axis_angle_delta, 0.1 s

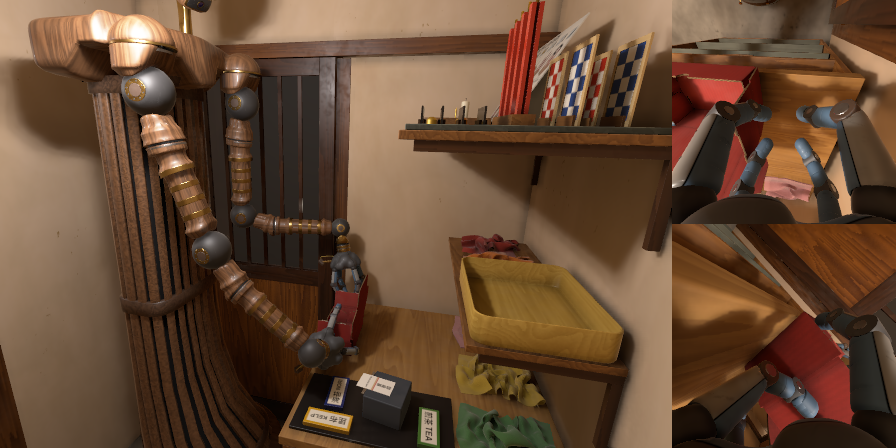R 524 36 850, 0 88 -48, 0 48 88, 83, tips 0 38 117, 71 0 181, 0 140 160, -76 0 183. L 515 322 931, 21 -16 -96, -70 66 -27, 56, tips 0 38 179, 37 0 179, 0 -38 179, -38 0 179. Base. Camera 815 -1073 1624, -25 93 -26, 97 26 2

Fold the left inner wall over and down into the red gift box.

right position: 0.0 0.0 0.0; rotation: -0.72 -0.69 0.03 0.1; gripper: 8.3; thumb: 0.0 0.0 0.0; index: -1.0 0.0 -0.1; middle: -0.1 0.0 0.0; ring: 1.0 0.0 0.0
left position: 0.0 -2.9 0.3; rotation: -1.00 0.05 0.00 2.1; gripper: 5.6; thumb: 0.0 0.0 0.0; index: 0.1 0.0 0.1; middle: 0.0 0.0 0.0; ring: 0.0 0.0 0.0
base: 0.0 0.0 0.0
